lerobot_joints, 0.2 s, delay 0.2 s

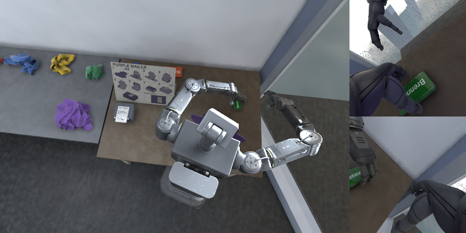R joints 95 53 -125 84 98 -17 3, 606 -284 101, 6 9 -99, 90 42 9, 81, tips 12 -11 103, 18 89 104, 3 89 105, -11 90 102, -24 88 86. L joints 75 2 -107 60 87 -31 -3, 557 -120 31, 0 0 -100, -46 89 0, 69, tips 13 1 105, 18 -80 105, 3 -80 106, -11 -80 102, -23 -79 90. Torso joints 732. Base. Camera -182 39 1374, 32 15 -94, 40 -92 -1
{"right_j1.pos": 95.2, "right_j2.pos": 53.4, "right_j3.pos": -125.0, "right_j4.pos": 84.1, "right_j5.pos": 98.1, "right_j6.pos": -17.5, "right_j7.pos": 3.0, "right_grip.pos": 100, "right_thumb_x.pos": 12.3, "right_thumb_y.pos": -10.8, "right_thumb_z.pos": 103.1, "right_index_x.pos": 17.8, "right_index_y.pos": 88.7, "right_index_z.pos": 104.0, "right_middle_x.pos": 3.4, "right_middle_y.pos": 89.1, "right_middle_z.pos": 105.1, "right_ring_x.pos": -10.8, "right_ring_y.pos": 89.7, "right_ring_z.pos": 102.4, "right_little_x.pos": -23.7, "right_little_y.pos": 88.0, "right_little_z.pos": 85.6, "left_j1.pos": 74.8, "left_j2.pos": 2.0, "left_j3.pos": -106.8, "left_j4.pos": 59.7, "left_j5.pos": 86.7, "left_j6.pos": -30.7, "left_j7.pos": -2.7, "left_grip.pos": 85, "left_thumb_x.pos": 12.8, "left_thumb_y.pos": 1.3, "left_thumb_z.pos": 104.6, "left_index_x.pos": 18.1, "left_index_y.pos": -80.0, "left_index_z.pos": 105.1, "left_middle_x.pos": 2.9, "left_middle_y.pos": -80.2, "left_middle_z.pos": 105.6, "left_ring_x.pos": -10.6, "left_ring_y.pos": -80.3, "left_ring_z.pos": 102.5, "left_little_x.pos": -22.8, "left_little_y.pos": -79.3, "left_little_z.pos": 90.1, "t1.pos": 731.6, "forward.pos": 0.0, "left.pos": 0.0, "turn_left.pos": 0.0}

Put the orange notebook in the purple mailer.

{"right_j1.pos": 95.2, "right_j2.pos": 53.4, "right_j3.pos": -125.0, "right_j4.pos": 84.1, "right_j5.pos": 98.1, "right_j6.pos": -17.5, "right_j7.pos": 3.0, "right_grip.pos": 100, "right_thumb_x.pos": 12.3, "right_thumb_y.pos": -10.9, "right_thumb_z.pos": 103.3, "right_index_x.pos": 17.9, "right_index_y.pos": 88.7, "right_index_z.pos": 104.0, "right_middle_x.pos": 3.3, "right_middle_y.pos": 89.0, "right_middle_z.pos": 105.5, "right_ring_x.pos": -10.8, "right_ring_y.pos": 89.6, "right_ring_z.pos": 102.5, "right_little_x.pos": -23.1, "right_little_y.pos": 88.3, "right_little_z.pos": 85.2, "left_j1.pos": 72.6, "left_j2.pos": 1.1, "left_j3.pos": -106.5, "left_j4.pos": 57.1, "left_j5.pos": 86.8, "left_j6.pos": -29.8, "left_j7.pos": -4.7, "left_grip.pos": 86, "left_thumb_x.pos": 12.8, "left_thumb_y.pos": 1.2, "left_thumb_z.pos": 104.7, "left_index_x.pos": 18.0, "left_index_y.pos": -80.5, "left_index_z.pos": 105.9, "left_middle_x.pos": 2.9, "left_middle_y.pos": -80.4, "left_middle_z.pos": 105.5, "left_ring_x.pos": -10.6, "left_ring_y.pos": -80.5, "left_ring_z.pos": 102.4, "left_little_x.pos": -23.2, "left_little_y.pos": -80.9, "left_little_z.pos": 89.3, "t1.pos": 731.6, "forward.pos": -0.2, "left.pos": 0.0, "turn_left.pos": 0.0}
